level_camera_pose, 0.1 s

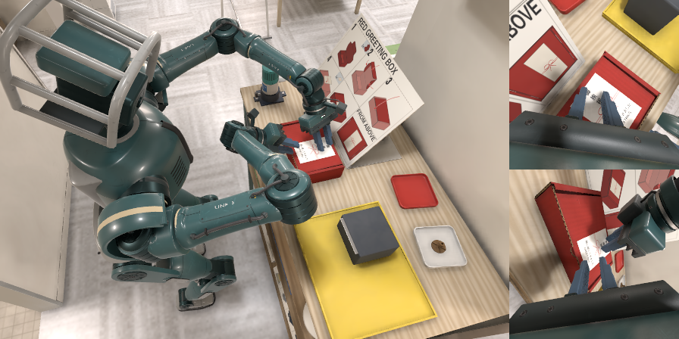R 98 776 574, 80 56 21, 55 -83 14, 20. L 203 799 603, 30 88 -36, -78 1 -63, 27. Base. Camera 878, -2 84 54, 100 2 0
R525694394580556521555417514020 L551700401530588464422501437027 B500500500

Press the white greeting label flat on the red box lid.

R527690386574565517564424513030 L551701401529588464422500437027
